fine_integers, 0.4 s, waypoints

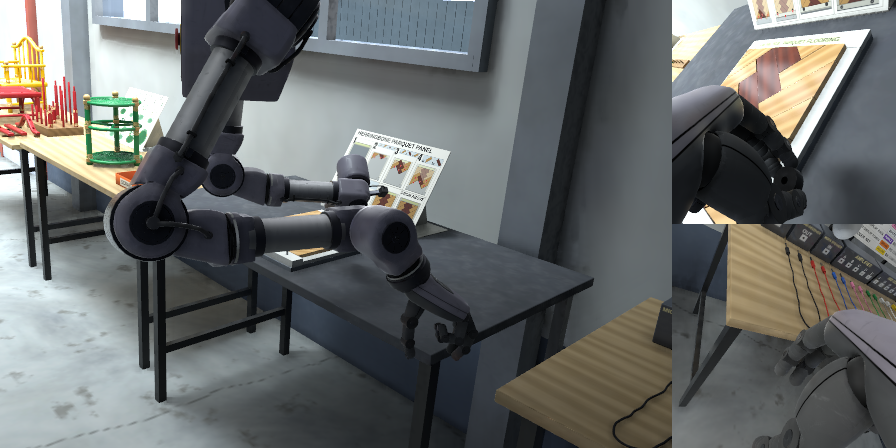R 292 -331 145, 0 0 -100, 100 0 0, 56, tips 15 11 124, 24 82 125, 5 82 125, -11 40 66, -27 38 59. L 325 359 87, 1 0 -100, -4 -100 0, 18, tips 15 -29 124, 22 -62 125, 5 -63 125, -12 -43 55, -28 -40 51. Base. Camera -79 -1129 613, 23 92 -30, 97 -22 7
29230,-33080,14480,-22218,-22205,46,5590,1512,1111,12404,2366,8184,12525,500,8217,12547,-1131,4017,6597,-2708,3777,5910,32481,35910,8697,31390,-666,226,1820,1527,-2950,12386,2182,-6219,12473,500,-6319,12540,-1178,-4283,5542,-2771,-3995,5051,0,0,0

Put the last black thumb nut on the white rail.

29285,-33061,14472,-22225,-22243,16,5529,1464,1087,12452,2330,8156,12526,500,8161,12546,-1143,4007,6579,-2729,3778,5874,21533,37466,8046,29994,9412,29,388,1598,-3962,12110,2188,-5702,12313,500,-5677,12312,-1156,-4200,5604,-2750,-4003,5045,-52,15,0
